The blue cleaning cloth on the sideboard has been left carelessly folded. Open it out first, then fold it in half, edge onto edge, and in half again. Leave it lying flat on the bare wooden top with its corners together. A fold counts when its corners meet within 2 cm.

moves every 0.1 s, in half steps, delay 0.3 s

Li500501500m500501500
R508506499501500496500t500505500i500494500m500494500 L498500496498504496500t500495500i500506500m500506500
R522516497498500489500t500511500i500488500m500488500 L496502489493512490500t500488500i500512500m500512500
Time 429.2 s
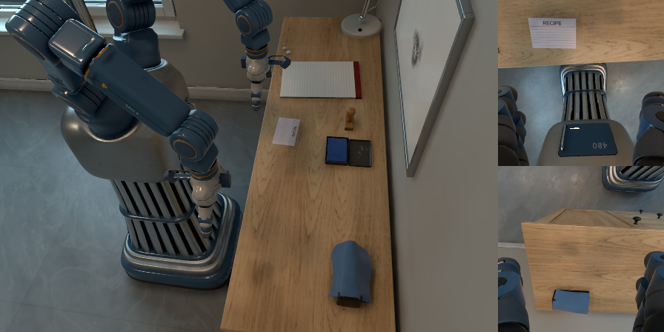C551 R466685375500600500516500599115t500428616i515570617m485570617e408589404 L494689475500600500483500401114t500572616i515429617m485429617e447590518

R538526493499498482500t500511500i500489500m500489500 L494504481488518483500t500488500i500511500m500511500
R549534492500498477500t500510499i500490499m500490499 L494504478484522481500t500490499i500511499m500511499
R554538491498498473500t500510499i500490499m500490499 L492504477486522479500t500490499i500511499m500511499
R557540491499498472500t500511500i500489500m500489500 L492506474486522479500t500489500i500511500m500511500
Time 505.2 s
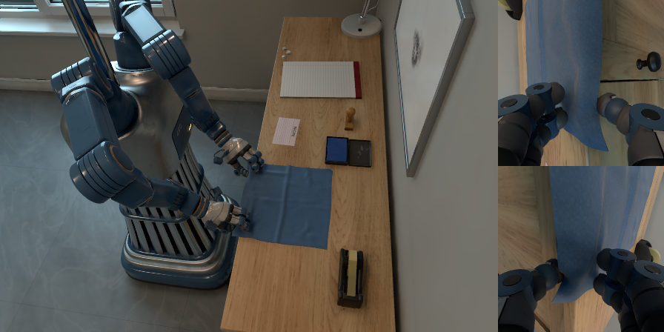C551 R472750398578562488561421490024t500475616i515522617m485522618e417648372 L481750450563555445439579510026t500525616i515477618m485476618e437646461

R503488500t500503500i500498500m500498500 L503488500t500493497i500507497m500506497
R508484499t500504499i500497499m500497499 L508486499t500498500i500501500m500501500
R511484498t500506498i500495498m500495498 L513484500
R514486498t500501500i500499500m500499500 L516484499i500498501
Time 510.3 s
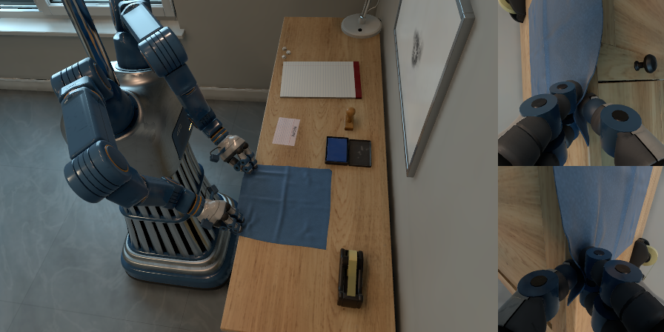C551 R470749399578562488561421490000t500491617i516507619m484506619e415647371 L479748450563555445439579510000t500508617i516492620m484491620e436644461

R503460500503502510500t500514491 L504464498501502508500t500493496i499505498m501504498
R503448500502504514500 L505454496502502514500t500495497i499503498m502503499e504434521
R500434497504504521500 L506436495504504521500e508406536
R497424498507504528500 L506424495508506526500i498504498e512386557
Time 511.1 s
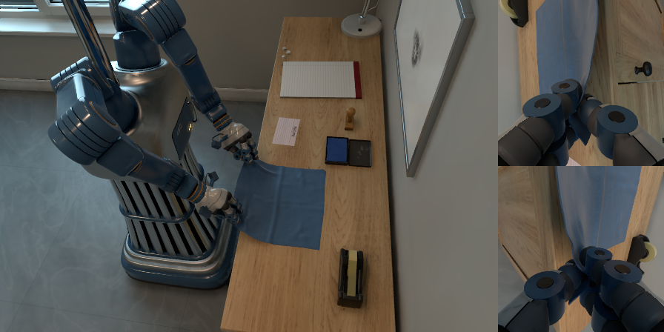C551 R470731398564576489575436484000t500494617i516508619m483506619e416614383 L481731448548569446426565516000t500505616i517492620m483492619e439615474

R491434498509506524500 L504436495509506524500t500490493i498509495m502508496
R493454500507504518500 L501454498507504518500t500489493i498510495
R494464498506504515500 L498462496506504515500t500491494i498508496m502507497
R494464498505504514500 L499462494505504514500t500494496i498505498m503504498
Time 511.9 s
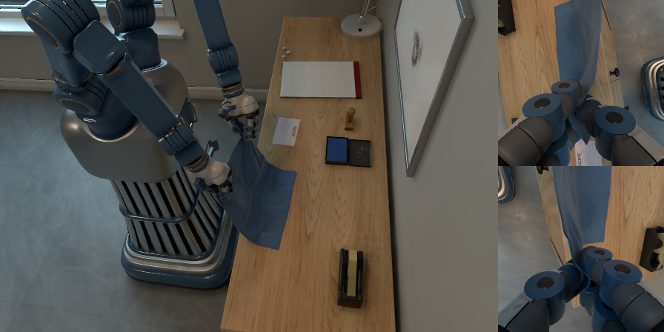C551 R467704398534594496590466472000t500494617i516508619m483506619e414585416 L483704447519587454410534528000t500504616i518492620m482493619e452595515

R491454498505502514500 L496452499505504514500
R492454501504502511500 L496454499503504510500
R492454501504502508500 L494456501503502510500
R493460502502502507500 L494460501502500507500
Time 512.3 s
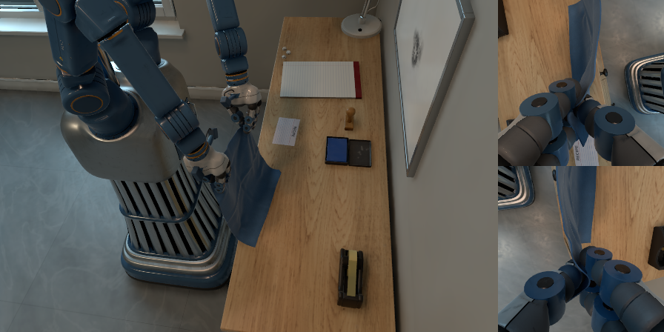C551 R466695398524597500592477468000t500494617i516508619m483506619e414581426 L483695446508590458408523531000t500503615i518491620m482492619e456597525

R496470502504500505500 L497470500502502504500
R497482500502500504500 L498482499502502504500
L500492500500500503500
hold
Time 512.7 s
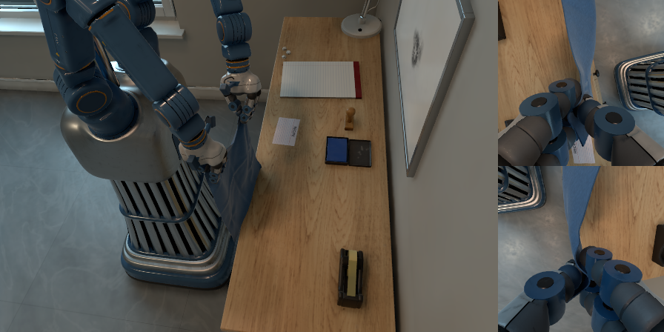C551 R464685398517598502593484466000t500494617i516508619m483506619e409578430 L482685446501592460407516533000t500503615i518491620m482492619e456596530

hold
hold
hold
hold
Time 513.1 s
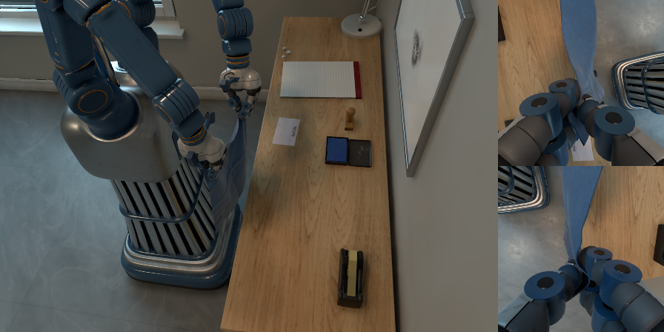C551 R464683398516599503593486466000t500494617i516508619m483506619e408578430 L482683446499592460407514534000t500503615i518491620m482492619e456595530

hold
hold
hold
hold
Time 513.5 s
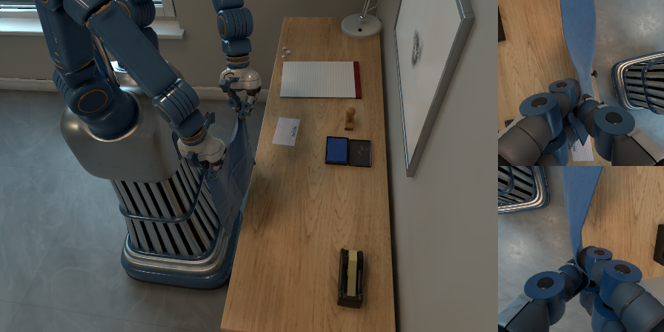C551 R464683398516599503593486466000t500494617i516508619m483506619e408578430 L482683446499592460407514534000t500503615i518491620m482492619e456595530

R500498500
hold
hold
hold
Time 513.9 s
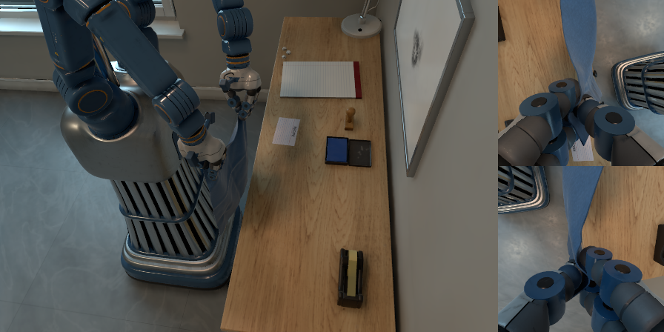C551 R464683398516599503593486466000t500494617i516508619m483506619e408578430 L482683446499592460407514534000t500503615i518491620m482492619e456595530

hold
hold
hold
hold
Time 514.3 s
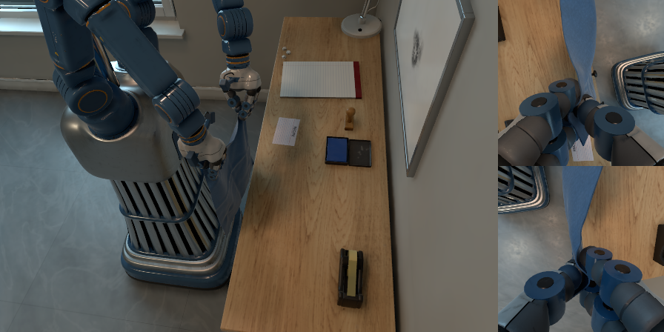C551 R464682398516599503593486466000t500494617i516508619m483506619e408578430 L482683446499592460407514534000t500503615i518491620m482492619e456595530

hold
hold
hold
hold
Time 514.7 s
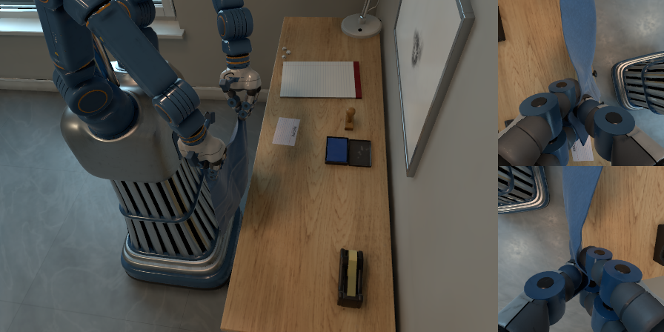C551 R464682398516599503593486466000t500494617i516508619m483506619e408578430 L482683446499592460407514534000t500503615i518491620m482492619e456595530

hold
hold
hold
hold
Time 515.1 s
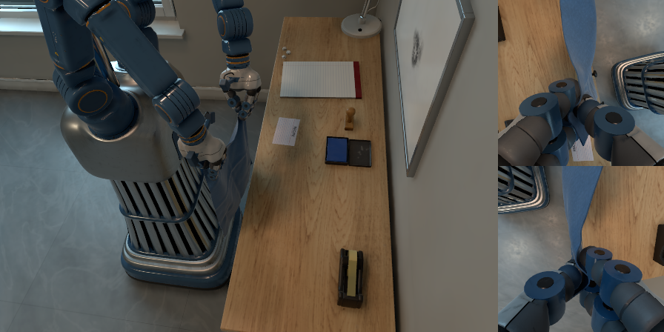C551 R464682398516599503593486466000t500494617i516508619m483506619e408578430 L482683446499592460407514534000t500503615i518491620m482492619e456595530

hold
hold
hold
hold
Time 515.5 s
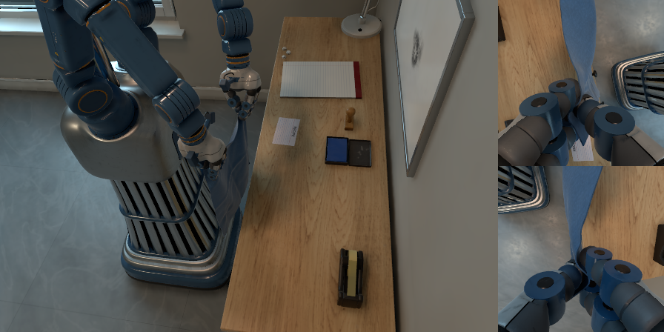C551 R464682398516599503593486466000t500494617i516508619m483506619e408578430 L482683446499592460407514534000t500503615i518491620m482492619e456595530

hold
R500508500 L500508500
R501518498 L503518500
R512528494500500497500 L514528495500500497500
R526532489499500494500 L527532490498500496500
R542530484498502493500 L544532485498502493500
R556526479496502492500 L557528481497502490500
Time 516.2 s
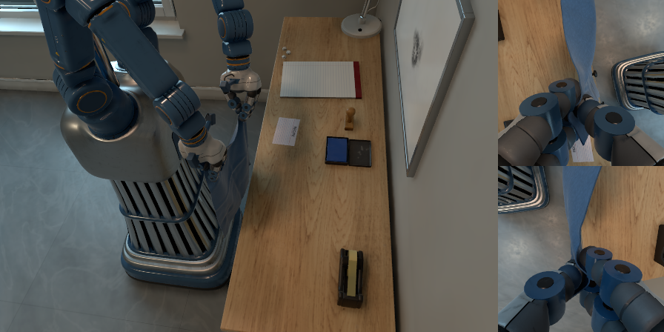C551 R465685398516599503593486466000t500494617i516508619m483506619e411579429 L482685446500592460407514534000t500503615i518491620m482492619e457597529

R560526477496500489500 L561528479497502490500
R554528478496500489500 L557528478496500489500
R543522483497502490500 L546522482496500492500
R531514488498502493500e525516494 L532514487498500493500t500495497i497506498m503505498
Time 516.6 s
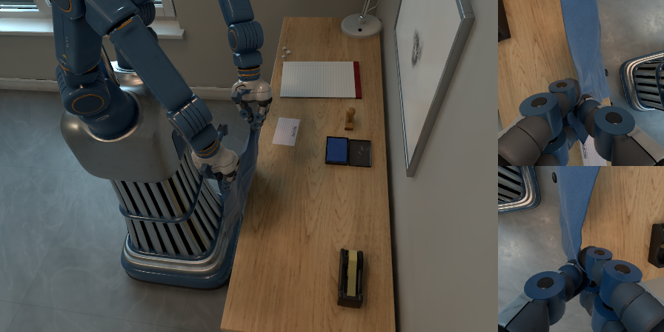C551 R475692394521598501592481466000t500494617i516508619m483506619e422584427 L493692443504591459408520534000t500503615i518491620m482492619e463604524

R515506494e514508498 L516506495t500496497i497505498m503503498
Re503502500 L504500498
R498498499
hold
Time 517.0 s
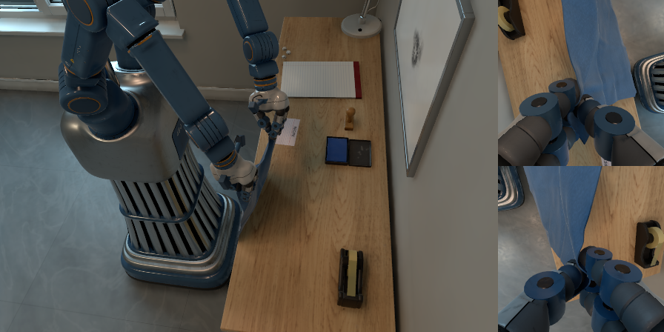C551 R484697391526596499590475465000t500494617i516508619m483506619e427588425 L502697439509590457410525534000t500503616i518491620m482493619e466609521

hold
hold
hold
hold
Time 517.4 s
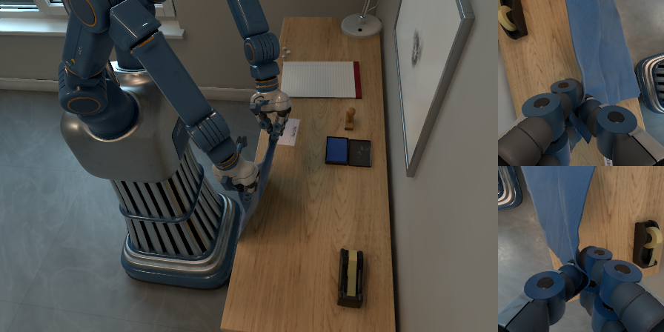C551 R484697391527596499590474465000t500494617i516508619m483506619e427588425 L502697439509590457410526534000t500504616i518492620m482493619e466609521

hold
hold
R508506496500500497500 L508506496498502499500
R517512490498502496500 L520514490498502496500
R528520486498504496500 L534522485499502494500
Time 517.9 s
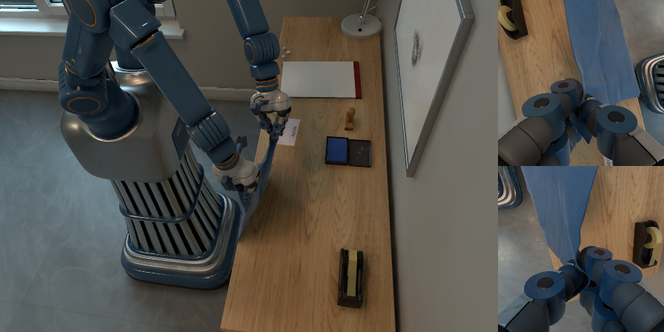C551 R484697391527596499590474465000t500494617i516508619m483506619e427588425 L502697439509590457410526534000t500504616i518492620m482493619e466609521

R535528484498504493500 L542526481498504493500
R536530482499502492500 L542530481498504493500
R535530484498502493500 L539530482496502492500
R533528483496502492500 L537530481496502492500
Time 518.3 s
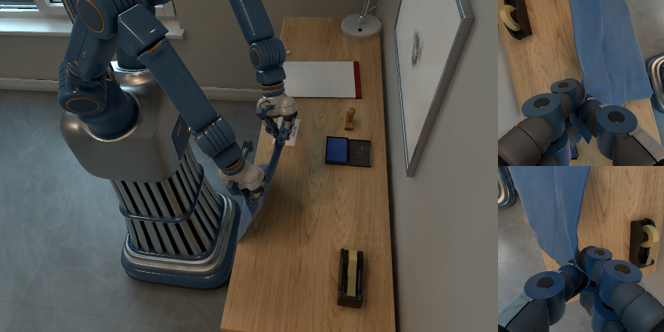C551 R488700388529596497589472464000t500494617i516508619m483506619e430591423 L508700436511589456411529535000t500504616i518492620m482493619e468612519

R531528486496502492500 L535530484496502492500
R524524488498502493500 L528524486498502493500
R517516490498502493500 L518516489
R508508496 L506506495500500497500
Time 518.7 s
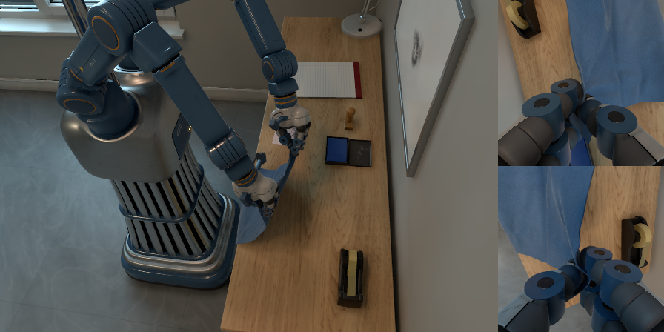C551 R496707385535594494586466463000t500494617i516508619m483506619e435597418 L517707432515587453413534537000t500504616i518492620m482493619e472621516

R501500498 L500500500
L499498502498500499500
hold
hold
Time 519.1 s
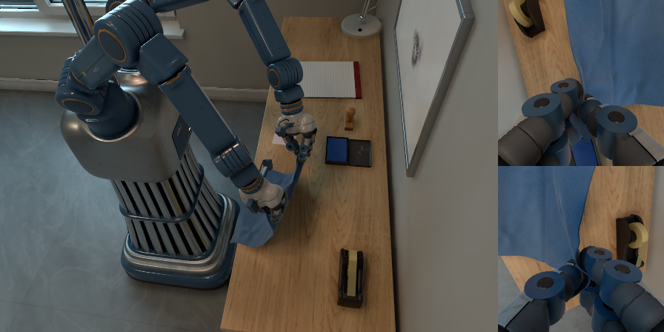C551 R499710383538592493585462463000t500494617i516508619m483506619e437601415 L520710430517586452415537537000t500504616i518492620m482493619e473627513

hold
hold
hold
L498498499
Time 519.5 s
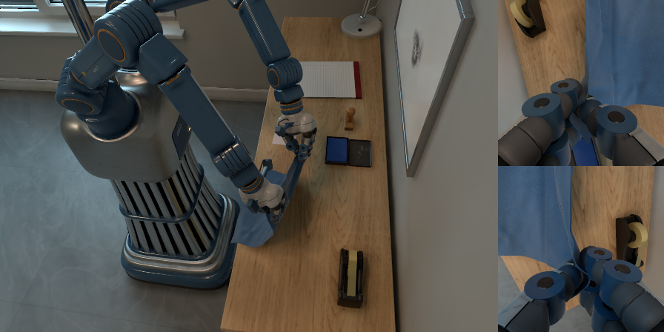C551 R499710383538592493585462463000t500494617i516508619m483506619e437601415 L520710430517586452415537537000t500504616i518492620m482493619e473626513

hold
hold
hold
hold
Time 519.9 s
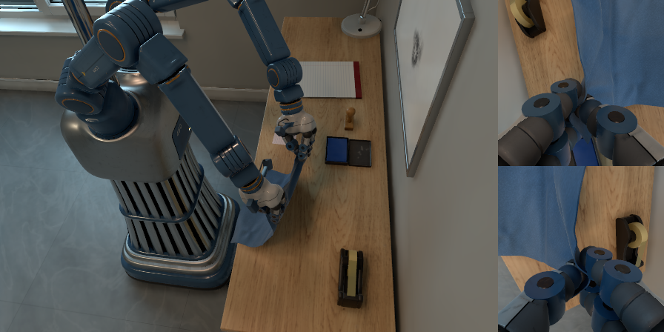C551 R499710383538592493585462463000t500494617i516508619m483506619e437601415 L520710430517586452415537537000t500504616i518492620m482493619e473626513

R507510498500500497500 L507508498500500497500
R512520494499500494500 L515520494499500494500
R517534490497500490500 L520534490498500489500
R519544492496500485500 L520542490496500485500
R506548495496500482500 L510546493496500482500
R495546496494500481500 L501546496494500481500
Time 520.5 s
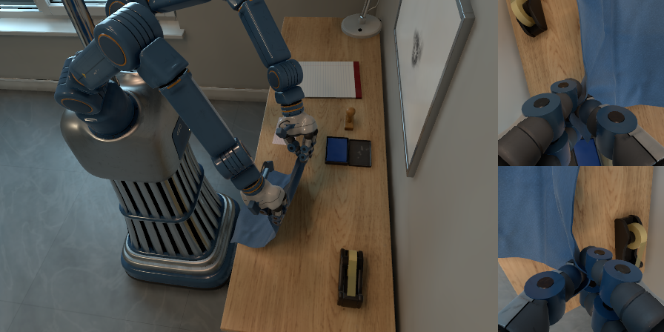C551 R501712382540591493584460463000t500494617i516508619m483506619e438603413 L522712430519585451416539536000t500504616i518492620m482493619e474628512

R483544502493500480500 L484546501493500480500t500494496i497505497m503504498
R469542512493498480500 L467546510493500480500t500495497i497504498m503503499
R457540517494496478500 L456542519493500480500
R450540523494496478500 L452538524492498481500
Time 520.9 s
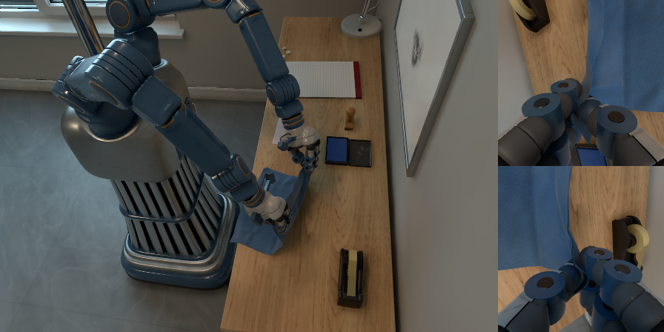C551 R502724381552585489578448465000t500494617i516508619m483506619e428617388 L524724428531580448422553535000t500504616i518492620m482493619e471631503

R452536524496498479500 L455536523493498482500
R456532522498498483500 L458532523495498484500t500495497
R459526521498498486500 L459526521495498486500
R457522520497498488500 L458520519498498489500e469512462
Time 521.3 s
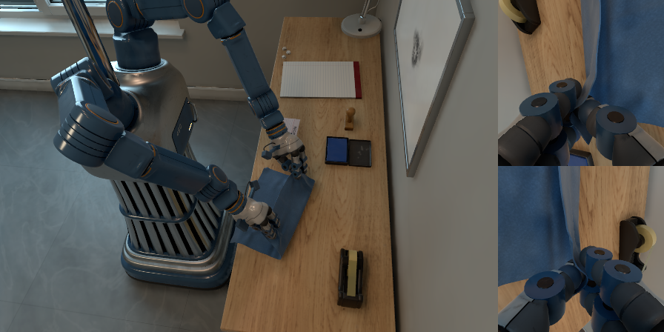C551 R494732384563577486571436469000t500494617i516508619m483506619e416629375 L515732431541573444430564532000t500504615i518492620m482493619e462627488

R457520520497498490500 L458518519497498490500e469512464
R458520519499496492500 L458520519497500490500e474518468
R464518518499498492500 L464518518497500490500e481520476
R472514514498498493500 L470514513498498493500e486516482
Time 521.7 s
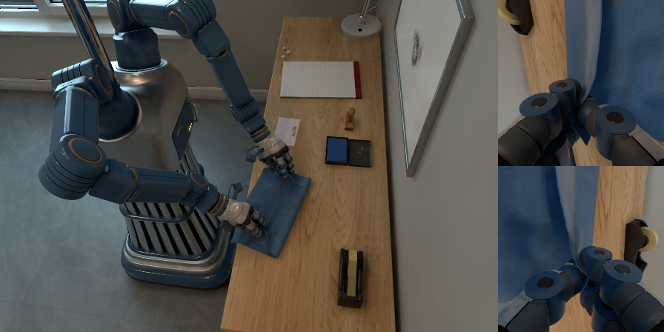C551 R484739390572568485562427471000t500494617i516508619m483506619e403644367 L505739436549566443437572529000t500503615i518491620m482493619e452631476

R480510510498498496500 L480508507e490512487
hold
L499502502
hold
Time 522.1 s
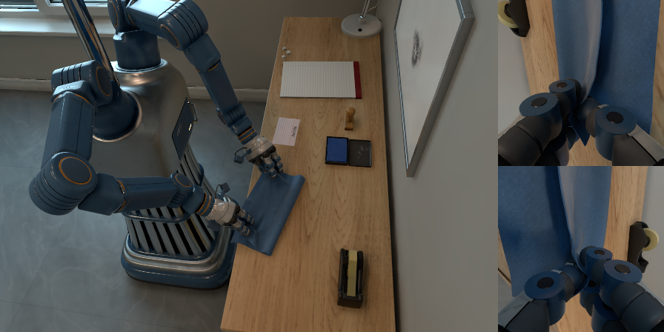C551 R477742393576564486559424473000t500494617i516508619m483506619e398649366 L498742440553562442441576527000t500503615i518491620m482493619e450634472

hold
hold
R496502502 L496500502
R492506504500500497500 L493502502
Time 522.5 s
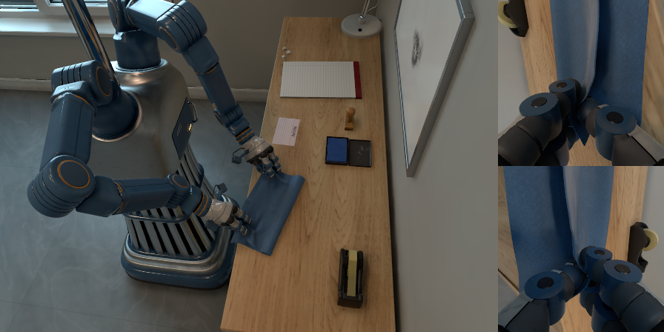C551 R476742393576563486559423473000t500494617i516508619m483506619e397650365 L497743440553561442441576527000t500503615i518491620m482493619e449634471

R485510506498500496500 L488506506
R481510506498500496500 L485506506
R484508508 L486504505
R490506507500500497500 L490504503
hold
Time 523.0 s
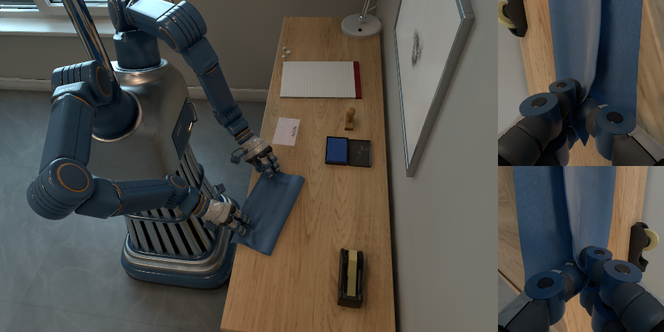C551 R474744394577562485557422474000t500494617i516508619m483506619e395653365 L496743441553562442441576527000t500503615i518491620m482493619e449635471

R497500500 L499500502
hold
hold
hold
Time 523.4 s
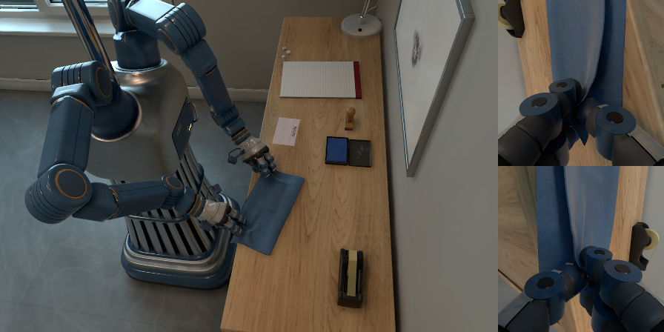C551 R472745395578560485556421474000t500494617i516508619m483506619e393656365 L494744442553562442441576527000t500503615i518491620m482493619e448635470

hold
Rt500511493i499493496m502492496 Lt500497498i497504499m502502499
R500498500t500502496i499501499m502499498 Lt500505501i497499500m502497500
R500496500t500490499i499508498m502508499 L497496500t500513501i497492500m502495498
R499496502t500486500i499510498m502513499 L497494500t500517501i497490499m503491498
R496496502t500484500i499513499m502515498 Lt500514500i498488497m503489498
R494498501t500490500i500509500m501513500 L497498500i500489499m501489500
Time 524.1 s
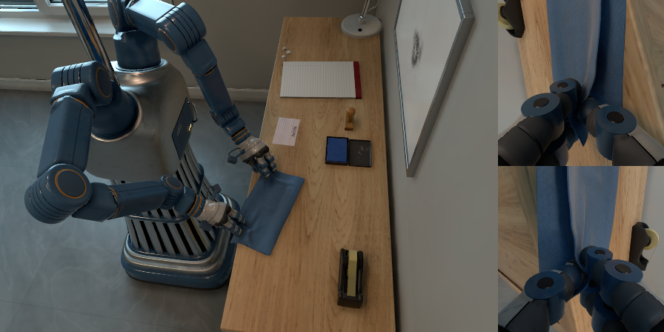C551 R472745395578561485556421474000t500494617i516508619m483507619e393655365 L494744442553561442441576527000t500504616i518492620m482493619e448635470

R493500502t500495500i500505500m500507500 L493498502i500494499m500493501
R489500504t500499500m500503500 L489496504m500496501
R484502508 L484498508
R480502510 L480500510
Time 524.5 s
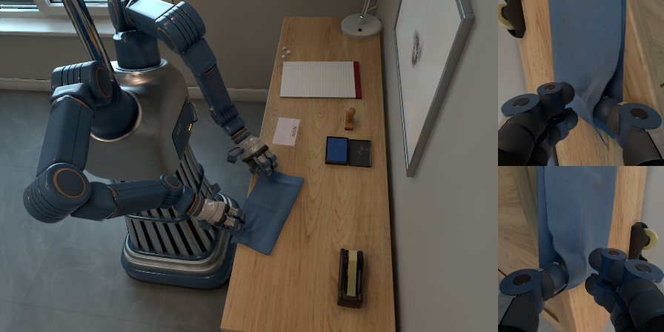C551 R471745395578560485556421474017t500479616i515519617m485518617e392655365 L493743442553562442441576527015t500520616i515482618m485483617e448634470

R477502510 L476500512
R474502511 L472498514
R473500512 L469496514
R476498512 L470494513
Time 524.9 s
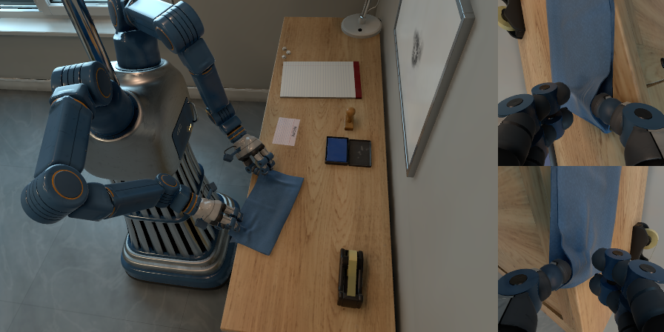C551 R467745397578561485556421474018t500479616i515520617m485520617e390656364 L490743444553561442441576527018t500521616i515480617m485481617e447634470

R482498511 L477496510
R488498506 L484498508
R493498502
hold
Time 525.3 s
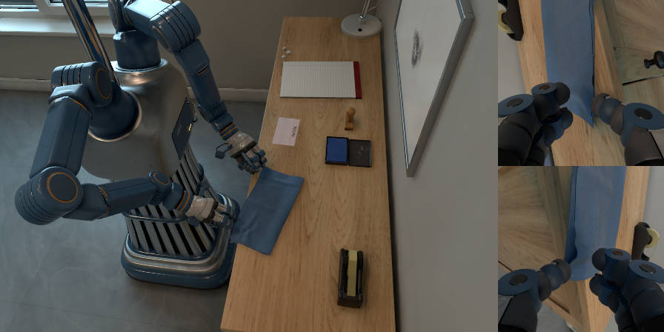C551 R463745399578560485556421474018t500479616i515520617m485520617e388656364 L484742446553561442441576527018t500521616i515480617m485481617e445633469

hold
hold
hold
R501494488501494498500t500497500i500503500m500503500 L489502484500500497500t500503500i500497500m500497500e479504484
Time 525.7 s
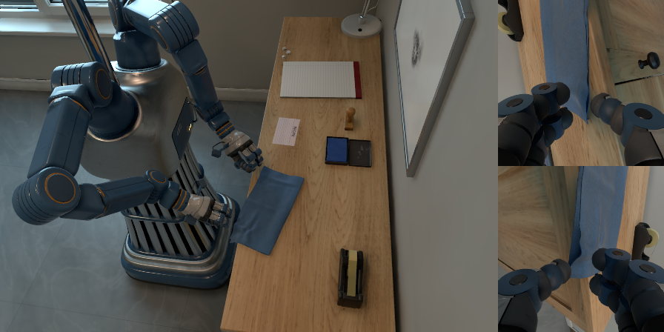C551 R461745400578560485556421474018t500479616i515520617m485520617e387656364 L482742447553561442441576527018t500521616i515480617m485481617e445633469

R500490477504488498500t500491500i500509500m500509500 L478504466501498496500t500508500i500492500m500492500
R498484466507482498500 L466506449502494494500t500513500i500487500m500487500
R500480460507476498500e445466503 L460506440502494494500i500489500
R500480457508474496500e431480505 L459508434502494494500t500507500
R500480457508472496500e423506509 L462510431503492492500
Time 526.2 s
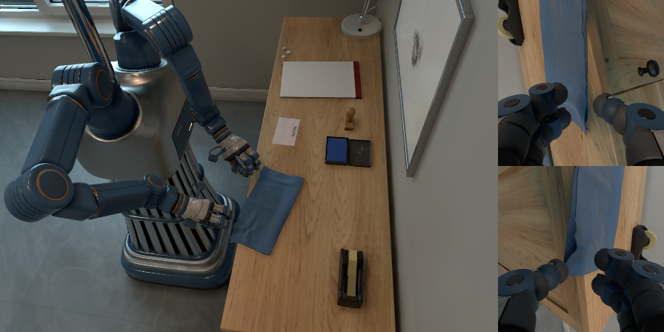C551 R461743397580560491557421476027t500474616i515523617m485524617e384653364 L479743442555561443442577526026t500525616i515477617m485477617e441634466

R505484461508472496500e404548515 L470512430503492492500
R507486460507474498500e380604530 L480514430503492492500
R507488460506476499500e395640543 L486516432502492491500
R508488466507474498500e440628543 L489516429502492491500
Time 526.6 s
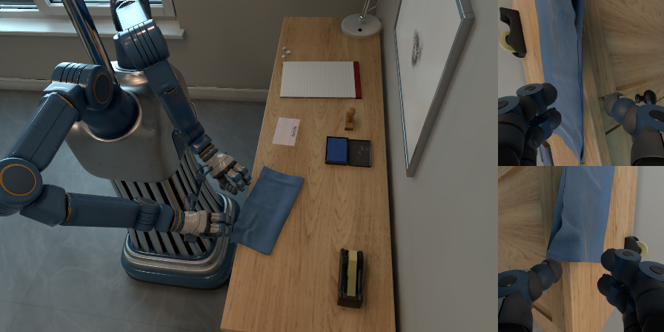C551 R462738387581557514559421484036t500470616i515528617m485529617e365652366 L470745426562558448446580524043t500534616i515468617m485468617e424638457

R512492474508474496500e487596528 L490520430503492492500e477540488
R517490480508474496500e516564512 L495516434502494491500e502538497
R519492484507472498500e534546501 L500512447502494494500e514534501
R521494486507472498500 L505508461501496496500
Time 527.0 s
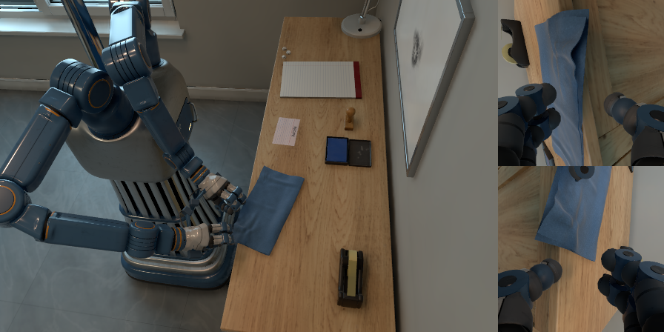C551 R464736378578555531560420491036t500470616i515528617m485529617e351678374 L467749410569555453449583523044t500534616i515467617m485467617e415646453

R522494484508474496500 L509504472
R522494484508474496500 L511502478
R522494484507474498500 L514500481
R522494484507476498500 L516502485
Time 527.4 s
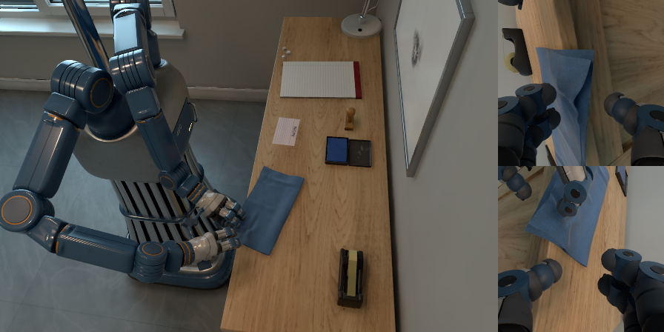C551 R468735375572552547559419498036t500470616i515528617m485529617e357685374 L468752401572553456452585522044t500534616i515467617m485467617e416651453

R518496486507480498500 L516500485
R513496490504484498500 L515500484
L509500492
R501500498500498500500
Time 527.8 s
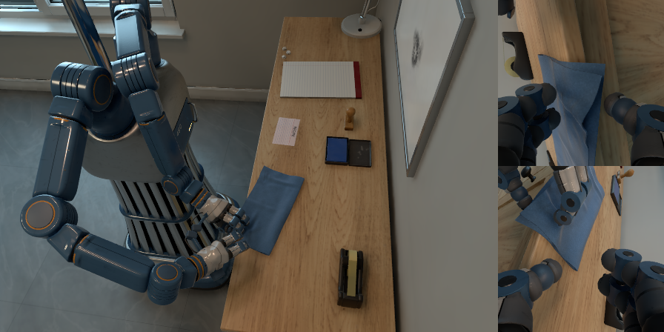C551 R472734371562547563557418505036t500470616i515528617m485529617e370688372 L471752397572553455452585522044t500534616i515467617m485467617e417654453

hold
hold
L498496499t500497500i500503500m500503500
L497490500t500491500i500508500m500509500
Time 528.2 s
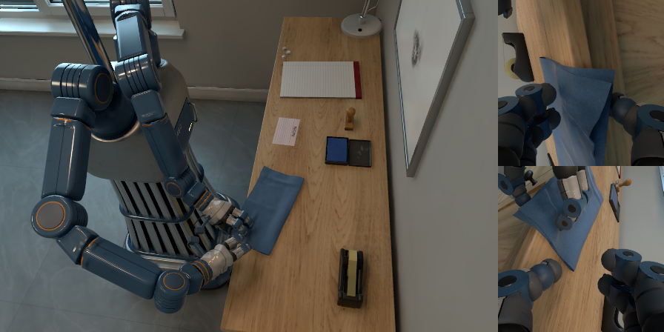C551 R474734370559545567556417507036t500470616i515528617m485529617e377688371 L473752395572553455452585522044t500534616i515467617m485467617e418655453

L495488504t500488500i500512500m500512500
L492488504t500488500i500512500m500512500
L492486504t500496499i500503499m500503499
L492488504i500502500m500503500
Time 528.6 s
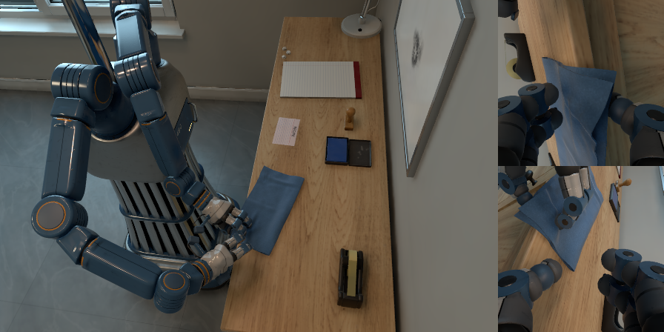C551 R474734370559545567556417507036t500470616i515528617m485529617e377688371 L473751395572553455452585522036t500530616i515471617m485471618e418654453

L496490502t500498499i500501499m500502499
L497492500t500494498i500505498m500505498
L500492500t500499500i500502500m500502500
L501494498t500499500i500501500m500502500
